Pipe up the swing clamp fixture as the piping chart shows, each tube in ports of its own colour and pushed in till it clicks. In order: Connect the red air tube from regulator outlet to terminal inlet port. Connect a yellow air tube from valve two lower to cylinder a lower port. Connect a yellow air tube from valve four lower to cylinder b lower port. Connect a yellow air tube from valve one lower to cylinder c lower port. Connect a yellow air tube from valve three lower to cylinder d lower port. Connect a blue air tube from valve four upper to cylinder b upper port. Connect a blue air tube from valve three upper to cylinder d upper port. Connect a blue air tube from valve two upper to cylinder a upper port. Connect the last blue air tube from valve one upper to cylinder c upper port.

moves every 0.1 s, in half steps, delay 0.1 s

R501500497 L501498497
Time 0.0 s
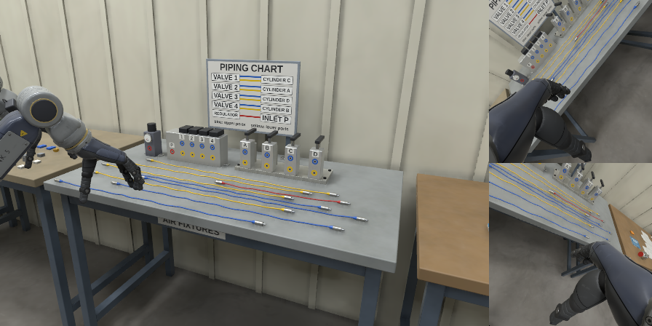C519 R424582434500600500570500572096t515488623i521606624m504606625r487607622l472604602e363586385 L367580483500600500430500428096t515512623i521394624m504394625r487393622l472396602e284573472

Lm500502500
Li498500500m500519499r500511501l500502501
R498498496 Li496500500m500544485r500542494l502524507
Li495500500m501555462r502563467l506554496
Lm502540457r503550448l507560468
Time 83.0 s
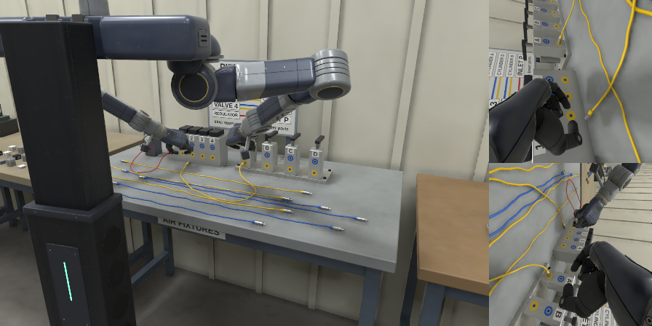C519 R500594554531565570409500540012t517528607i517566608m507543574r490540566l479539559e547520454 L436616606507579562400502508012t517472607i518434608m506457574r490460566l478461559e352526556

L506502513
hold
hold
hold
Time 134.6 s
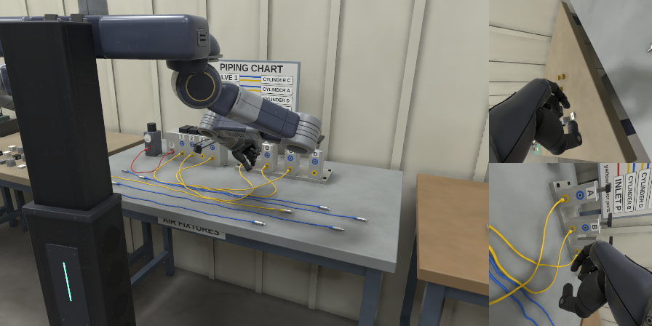C519 R508607538559580487523500597012t517528607i517566608m506543574r491540566l478539559e537560475 L312607589441580510482499402012t517472607i517433608m507457574r490460566l479461559e297529499

R501498497
hold
hold
R504500498 L502500499
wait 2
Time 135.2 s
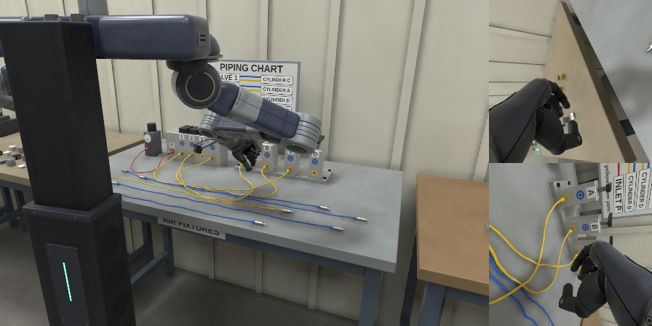C519 R509607538559580487523500597012t517528607i517566608m506543574r491540566l478539559e537560474 L312607589441580510482499402012t517472607i517433608m507457574r490460566l479461559e297529500

hold
B497497495
B488488482
B477478466
B468470455
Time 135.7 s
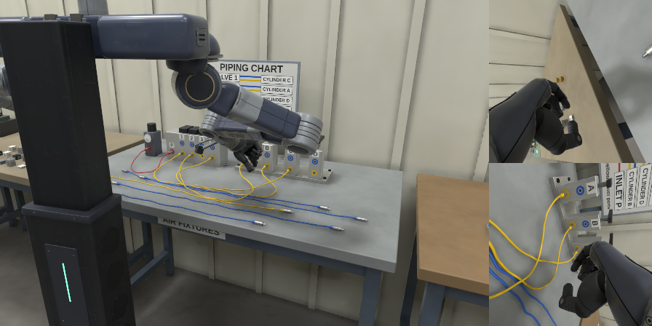C519 R513607532559579484526500597012t517528607i517566608m506543574r491540566l478539559e542560462 L318609590442580512479499402012t517472607i517433608m507457574r490460566l479461559e303529500

B466468453
B471472459
B481482472
hold
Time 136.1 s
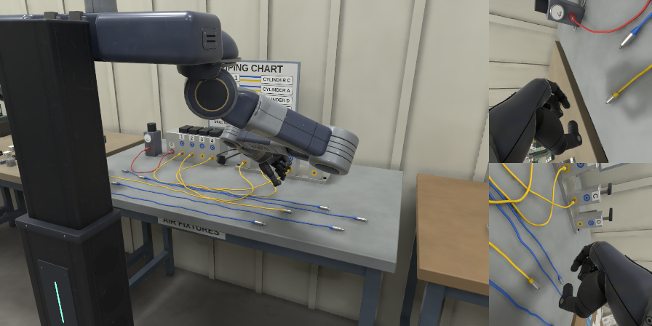C519 R534607499555580478539499592012t517528607i517566608m506543574r491540566l478539559e551560431 L348605582443579521466500406012t517472607i517433608m507457574r490460566l479461559e318529498

hold
hold
hold
hold
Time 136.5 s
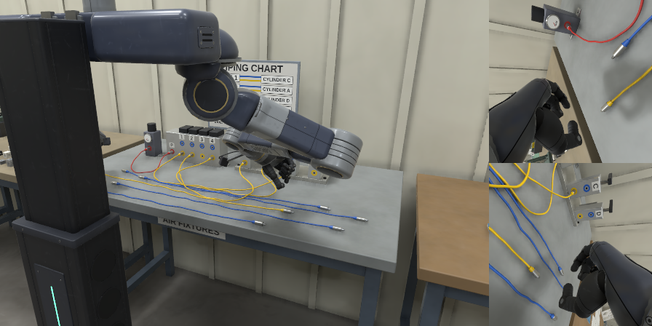C519 R532607501556579476539500592012t517528607i517566608m506543574r491540566l478539559e550560432 L347608585444580520465499406012t517472607i517433608m507457574r490460566l479461559e318529499

R506498488
hold
hold
hold
